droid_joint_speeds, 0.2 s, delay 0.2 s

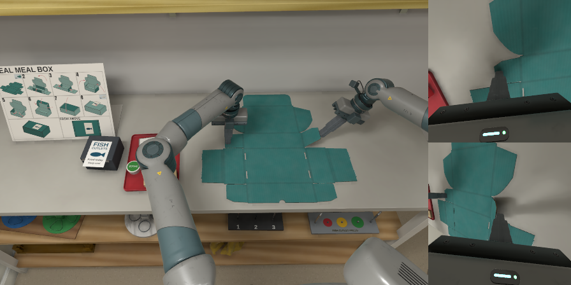R joints 99 36 -105 70 -54 69 -154, 733 -189 55, 0 48 -88, 0 -88 -48, 0. L joints 89 26 -87 71 -92 92 -134, 733 179 15, 1 1 -100, 1 -100 -1, 0. Torso joints 611. Base. Camera -6 218 972, 61 1 -80, 0 -100 -1

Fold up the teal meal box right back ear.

[0.17, -0.37, -0.28, 0.01, -0.12, -0.06, 0.35, 1.00, 0.01, 0.00, 0.00, 0.00, 0.01, 0.01, 0.00, 1.00, -0.003, 0.000, 0.000, 0.00]
